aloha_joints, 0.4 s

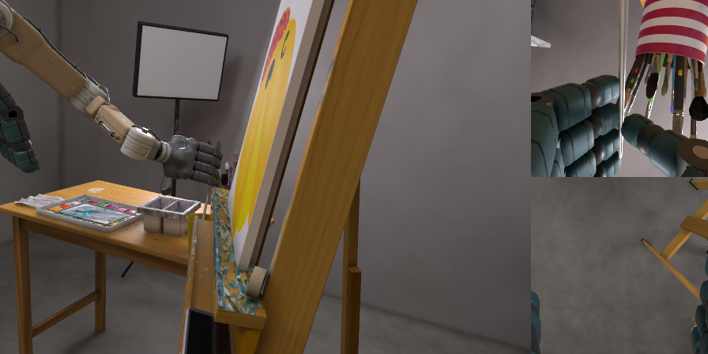R joints 85 -6 32 14 -109 -61, 656 52 437, 0 0 -100, 0 100 0, 156, tips 0 -96 181, 43 93 184, 14 93 184, -14 93 184, -43 93 184. L joints -20 53 102 -19 -89 24, 266 782 265, 0 94 -33, -98 -6 -19, 0, tips 0 15 179, 43 -9 183, 14 -9 183, -14 -9 183, -43 -9 183. Torso joints 688. Camera 1301 -20 566, -68 69 -23, 69 72 9
[-0.351, 0.921, 1.772, -0.339, -1.549, 0.427, 0.00, 0.000, 0.015, 0.179, 0.043, -0.009, 0.183, 0.014, -0.009, 0.183, -0.014, -0.009, 0.183, -0.043, -0.009, 0.183, 1.477, -0.112, 0.553, 0.251, -1.902, -1.061, 1.00, 0.000, -0.096, 0.181, 0.043, 0.093, 0.184, 0.014, 0.093, 0.184, -0.014, 0.093, 0.184, -0.043, 0.093, 0.184, 0.688]

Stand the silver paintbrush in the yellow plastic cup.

[-0.348, 0.914, 1.765, -0.345, -1.543, 0.426, 0.00, 0.000, 0.002, 0.173, 0.043, -0.003, 0.180, 0.014, -0.003, 0.180, -0.014, -0.002, 0.179, -0.043, -0.004, 0.180, 1.477, -0.112, 0.552, 0.251, -1.902, -1.061, 1.00, 0.000, -0.096, 0.181, 0.043, 0.093, 0.184, 0.014, 0.093, 0.184, -0.014, 0.093, 0.184, -0.043, 0.093, 0.184, 0.688]
